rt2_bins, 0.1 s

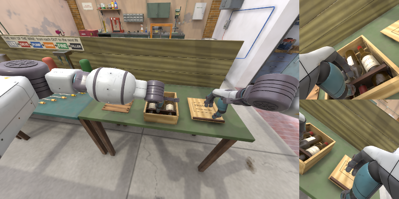R 646 -261 178, 10 1 -99, 99 10 10, 54, tips 21 21 153, 34 95 155, 9 96 154. L 709 21 96, 7 0 -100, -100 -3 -7, 21, tips 21 -37 154, 34 -78 154, 9 -79 154. Base. Camera 235 12 552, 77 11 -63, 14 -99 0

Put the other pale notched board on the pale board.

0 128 128 128 128 128 128 139 128 128 128 128 128 128 128 128 128 128 128 139 127 125 128 210 128 128 128 128 128 128 128 128 128 128 128 128
